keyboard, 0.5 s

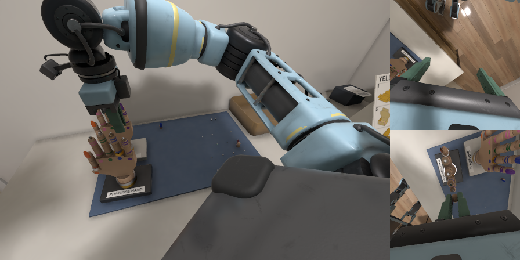R -180 235 299, -1 100 6, -22 -6 97, 14. L -261 118 -103, 0 100 0, -61 0 -79, 110. Base. Head -52 40. Camera 485, 0 64 76, 100 0 0

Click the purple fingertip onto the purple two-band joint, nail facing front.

R> a2 f8 s2 x14
